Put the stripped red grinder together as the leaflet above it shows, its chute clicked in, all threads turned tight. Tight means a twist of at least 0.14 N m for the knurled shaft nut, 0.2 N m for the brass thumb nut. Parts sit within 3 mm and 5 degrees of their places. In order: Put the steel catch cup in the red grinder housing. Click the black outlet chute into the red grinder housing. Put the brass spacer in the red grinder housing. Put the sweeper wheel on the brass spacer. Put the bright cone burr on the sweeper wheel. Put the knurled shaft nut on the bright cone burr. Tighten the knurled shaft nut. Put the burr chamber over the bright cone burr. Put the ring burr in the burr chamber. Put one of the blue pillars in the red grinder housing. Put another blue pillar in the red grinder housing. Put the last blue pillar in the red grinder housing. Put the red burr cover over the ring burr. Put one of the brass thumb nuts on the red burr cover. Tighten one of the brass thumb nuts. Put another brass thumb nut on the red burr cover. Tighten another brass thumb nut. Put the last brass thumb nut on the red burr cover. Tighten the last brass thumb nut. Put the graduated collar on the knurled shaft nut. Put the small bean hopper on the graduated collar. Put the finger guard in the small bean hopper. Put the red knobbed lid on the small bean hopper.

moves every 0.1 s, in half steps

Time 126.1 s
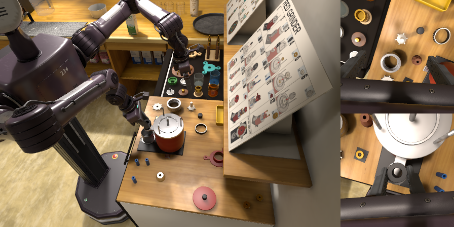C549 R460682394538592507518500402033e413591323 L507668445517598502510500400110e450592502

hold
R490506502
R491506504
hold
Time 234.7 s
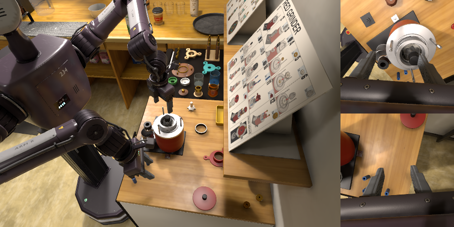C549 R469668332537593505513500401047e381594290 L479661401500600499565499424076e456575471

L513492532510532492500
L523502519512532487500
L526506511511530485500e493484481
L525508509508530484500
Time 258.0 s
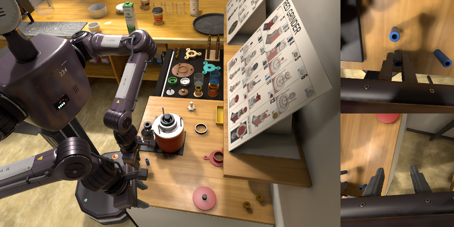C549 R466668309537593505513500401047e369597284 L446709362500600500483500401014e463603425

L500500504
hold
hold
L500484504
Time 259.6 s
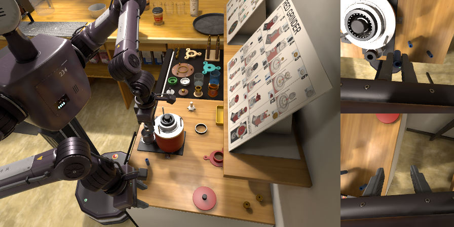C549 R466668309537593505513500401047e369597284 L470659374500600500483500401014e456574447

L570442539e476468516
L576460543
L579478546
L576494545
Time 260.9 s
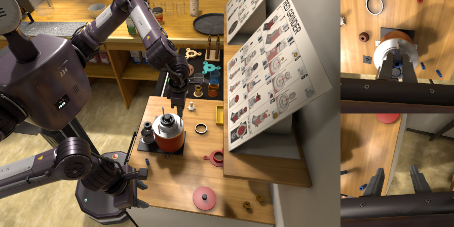C549 R466667310537593505513500401047e369597284 L496659388500600500484500401014e457573452

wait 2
L496500501
hold
L496504501
L499508503
L499508503
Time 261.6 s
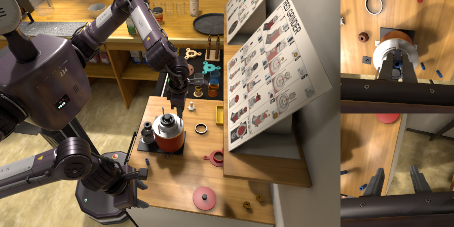C549 R466667310537593505513500401047e369597284 L496660388500600500484500401014e457574452

L499506503
L497506503
L497508503
L497510503
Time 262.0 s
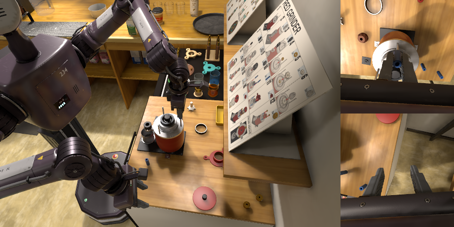C549 R466667310537593505513500401047e369597284 L496662388500600500484500401014e457575452

L499510503
L499510503
L497510503
L497510503
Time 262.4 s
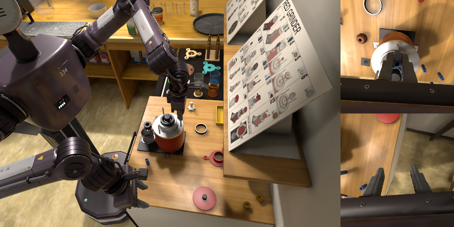C549 R466668309537593505513500401047e369597284 L496664388500600500484500401014e458576452

L497510503
L499512503
L499512503
L497510503
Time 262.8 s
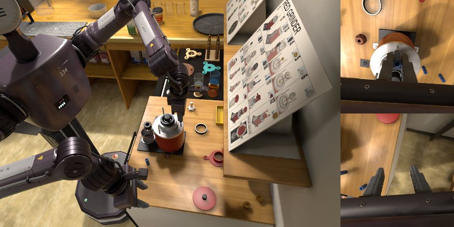C549 R466667310537593505513500401047e369597284 L496667388500600500484500401014e459577452

L497508503
L497510503
L497510503
L499510503
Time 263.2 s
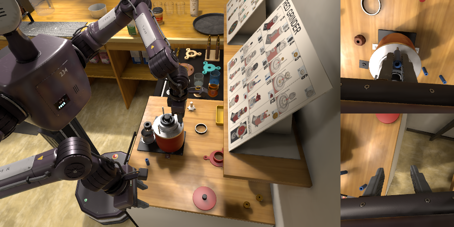C549 R466668309537593505513500401047e369597284 L496669388500600500484500401014e460578452

L499510503
L499510503
L497510503
L497510503
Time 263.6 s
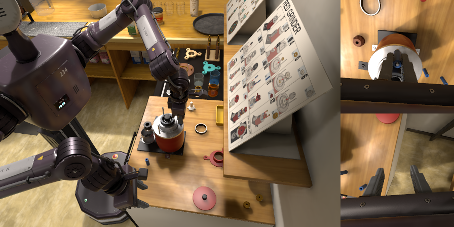C549 R466668309537593505513500401047e369597284 L496672388500600500484500401014e461579452

L497510503
L499510503
L499510503
L497510503
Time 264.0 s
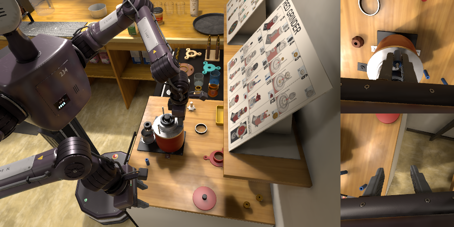C549 R466667310537593505513500401047e369597284 L496674388500600500484500401014e461581451

L497506503
L499504503
hold
hold
hold
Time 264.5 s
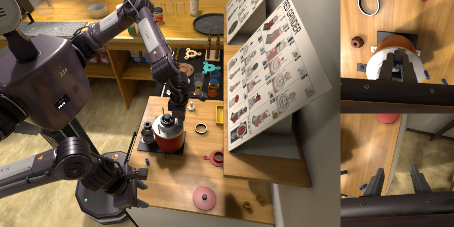C549 R466667310537593505513500401047e369597284 L496675388500600500484500401014e462581451

L497500503500500500510
L497500503500500500509
hold
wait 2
L499500503
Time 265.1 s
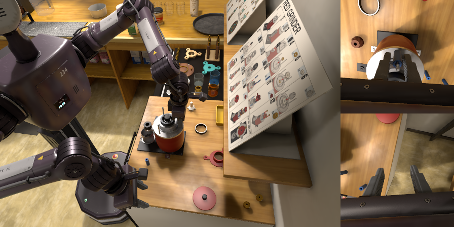C549 R466668310537593505513500401047e369597284 L496675388500600500484500401023e462581451

hold
hold
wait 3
R492506512500494500486 L499482503
R483514522499486503500 L499464503
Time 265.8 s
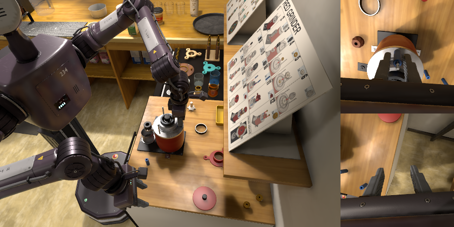C549 R465669311537593506516500401047e369597284 L497673388500600500484500401023e461581451

R473524535498478505500 L497444503
R466532544499470507500 L497438508
R460536551499466509500 L504452537499496496500
R459536553497466508500 L511474569498492494500
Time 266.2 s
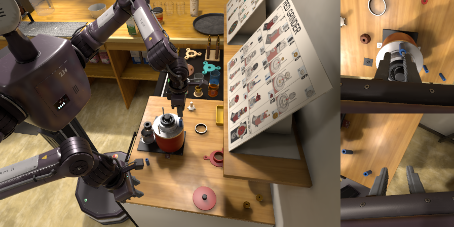C549 R457676320529595512538500408033e369599284 L497662393502600500486500401023e458576456

R462538556497464508500 L515496591500488494500
R462538556497464508500 L517508601499488492500e491504575
R461538553496464506500 L517512601499488492500e487506579
R459538549494464507500 L516512599499488492500e485512575
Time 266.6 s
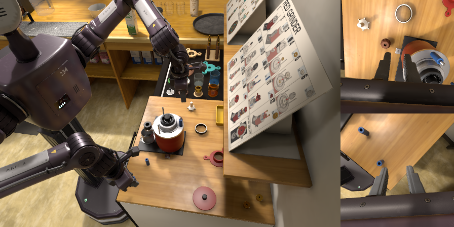C549 R449685332521597516562500422033e372601284 L501664414507600499495499400023e456576474

R460540546494468507500 L516512599501488491500
R465540542496472506500e530502511 L516512597501486491500
R476544531497478503500 L513510590501488491500e488534565
R487546520498486501500 L511510580501490493500e489538558
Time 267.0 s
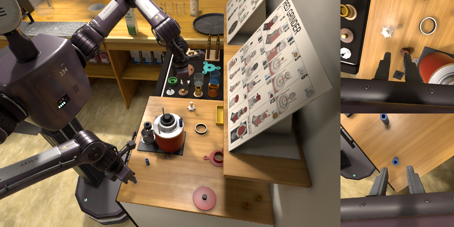C549 R443694340514598516576500435033e377601286 L505667434514599500504499400023e452581491

R494538511 L509508565502492495500
R499526503 L508504551502494495500
R499512498500500500500 L503502535500494496500
L501502523
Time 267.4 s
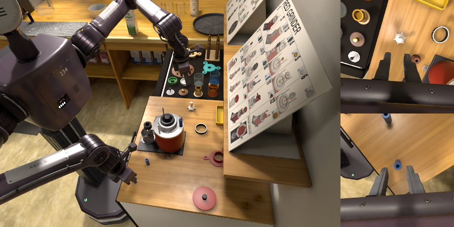C549 R443699341513598516577500436033e380604286 L507668445517599501509499400023e448587500

L499500513
hold
hold
hold
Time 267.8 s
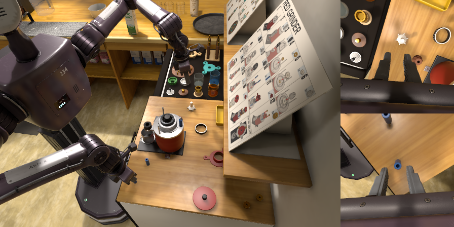C549 R443699341513598516577500436033e380604286 L507668446517599501509499400023e448587501

hold
hold
L495498498
hold
L497498497
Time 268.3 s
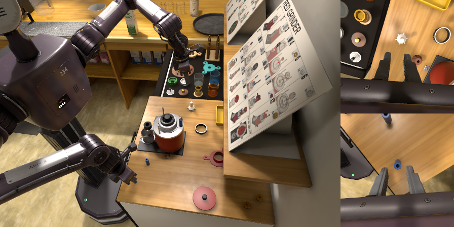C549 R443699341513598516577500436033e380604286 L507668445517599501509499400023e448587501

hold
hold
R501514502
R504528505
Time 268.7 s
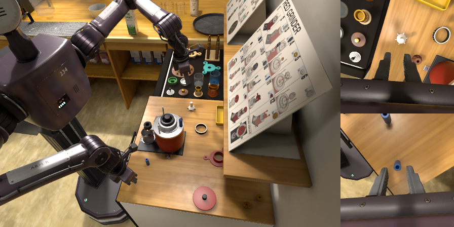C549 R444701341513598516577500436033e380605286 L507668445517599501509499400023e448587501

R502534506
R501532504
R501526504
R499518503
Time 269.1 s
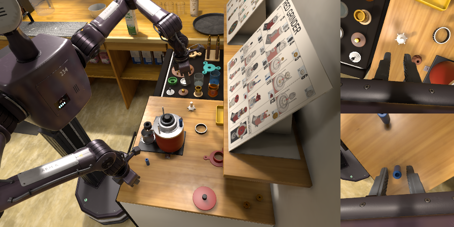C549 R445708342513598516577500436033e384608287 L507668445517599501509499400023e448587501

R498506501502500499500
hold
hold
R498500501500500500467
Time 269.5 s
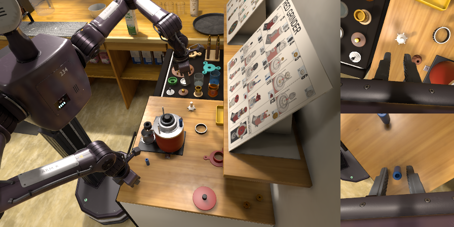C549 R445709342513598516577500436033e384609287 L507668445517599501509499400023e448587501

hold
hold
R497498499
hold
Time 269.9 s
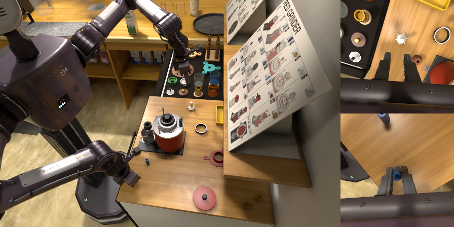C549 R445709342513598516577500436014e384609287 L507668445517599501509499400023e448587501

hold
hold
hold
R497482499
R499462503
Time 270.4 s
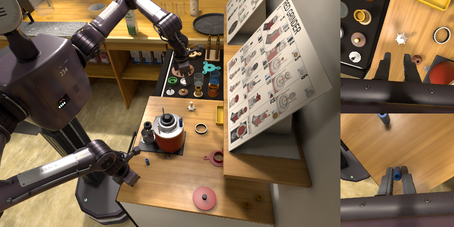C549 R445706342513598516577500436014e383608287 L507668445517599501509499400023e448587501

R509442516
R522428532
R534422547e539458532
R540424555 L498498501
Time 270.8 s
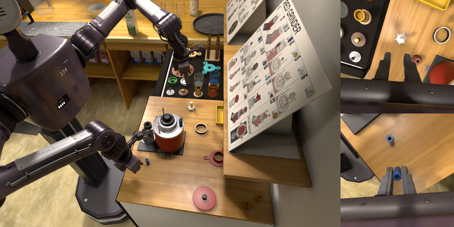C549 R451691350513598516577500436014e387601291 L507668445517599501509499400023e448587501

R541424559
R540424557
R542422556
R542422556
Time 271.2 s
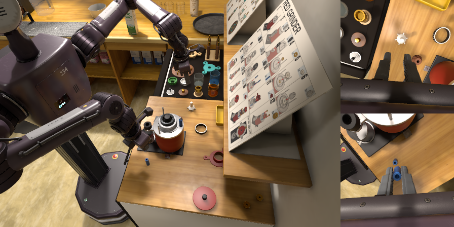C549 R461674363513598516577500436014e396593300 L507668445517599501509499400023e448587501

R540422557
R540424555
R538430551
R535440549e522460565
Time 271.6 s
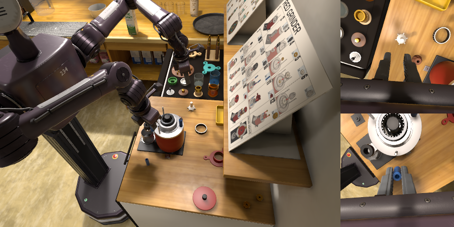C549 R470658375513598516577501436014e404585313 L507668445517599501509499400023e448587501

R526466537e512462558
R517492526499500498500
R507510512
R501516502
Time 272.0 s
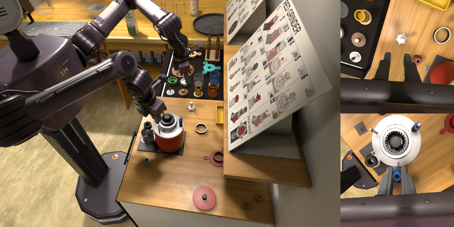C549 R474657380513598516577500436014e406581321 L507668445517599501509499400023e448587501

R497512497
hold
hold
R496498501
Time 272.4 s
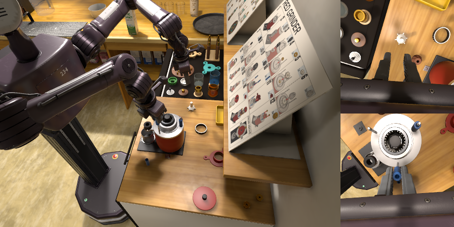C549 R474658380514598516577500436014e406582321 L507668445517599501509499400023e448587501

hold
hold
hold
R497500497
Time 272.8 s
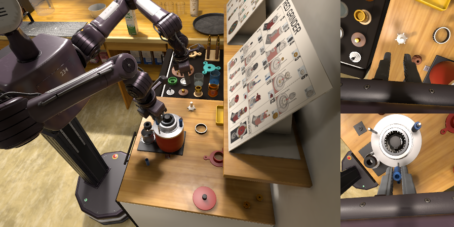C549 R474658380514598516577500436014e406582321 L507668445517599501509499400023e448587501

R497504499
R497508499
R497508499
R497506499
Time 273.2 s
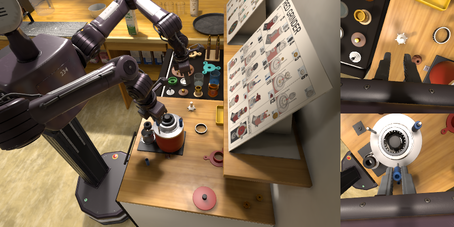C549 R474660380514598516577500436014e407582321 L507668445517599501509499400023e448587501

R495504498
R495504498
R497506499
R497508499
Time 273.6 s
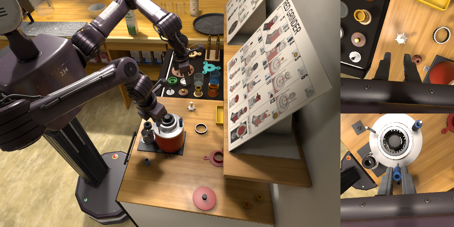C549 R474662380514598516577500436014e407583321 L507668445517599501509499400023e448587501

R496510500
R496510500
R497510499
R497510499
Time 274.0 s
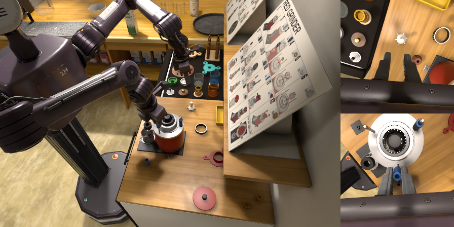C549 R474664380513598516577500436014e407584320 L507668445517599501509499400023e448587501

R497510499
R496510500
R496510500
R497510499
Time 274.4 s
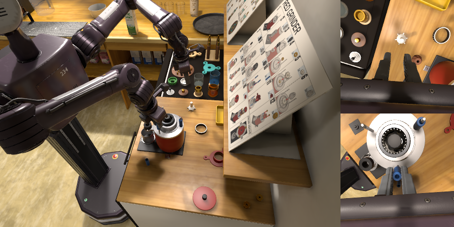C549 R474667380514598516577500436014e408585320 L507668445517599501509499400023e448587501

R497510499
R497508499
R496508500
R496510500
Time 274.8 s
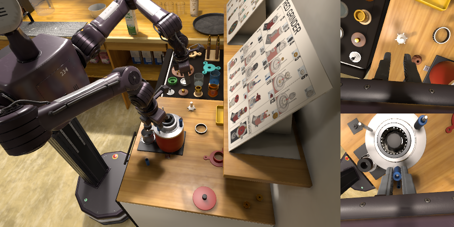C549 R474669380514598516577500436014e409587320 L507668445517599501509499400023e448587501

R497510499
R497510499
R496510500
R496510500
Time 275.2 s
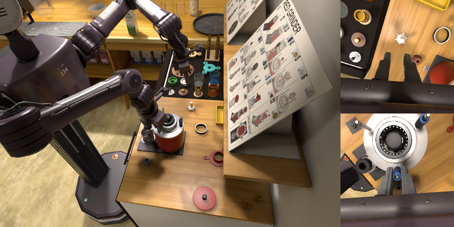C549 R474672380514598516577500436014e409588320 L507668445517599501509499400023e448587501

R497510499
R497510499
R497508499
R496506500
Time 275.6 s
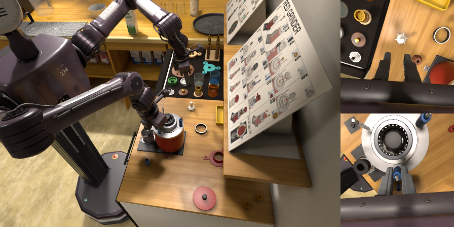C549 R474674380514598516577500436014e410589320 L507668445517599501509499400023e448587501

R496506500
R497504499
R497504499
hold
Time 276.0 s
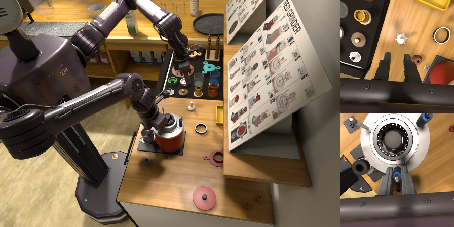C549 R474675380514598516577500436014e410590320 L507668445517599501509499400023e448587501

hold
hold
R496500500500500500510
hold
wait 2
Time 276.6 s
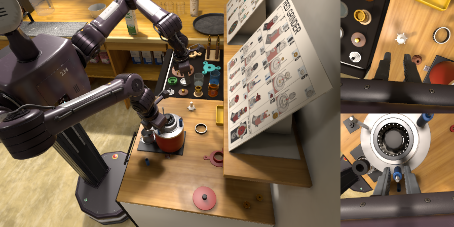C549 R474675380514598516577500436024e410590319 L507668445517599501509499400023e448587501

hold
hold
R497486497
R497472497
R497458499
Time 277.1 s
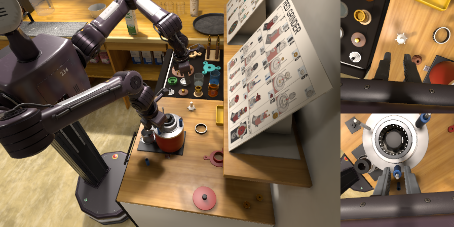C549 R474671380514598516577500436024e409589319 L507668445517599501509499400023e448587501

R497450499
R497452499
R496460500
R497470499
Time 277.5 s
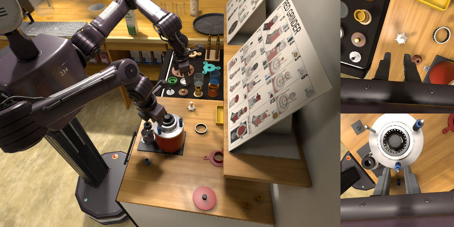C549 R474662380514598516577500436024e407584320 L507668445517599501509499400023e448587501

R497480499
R497490499
hold
hold
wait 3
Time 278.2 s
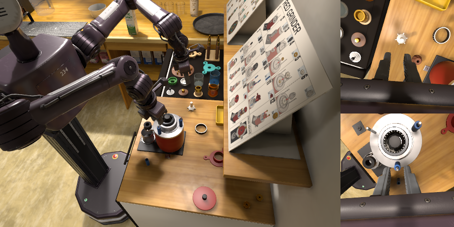C549 R474660380514598516577500436024e407583321 L507668445517599501509499400023e448587501

B500500506
B500500517
B500499529
R496498501 B500499541
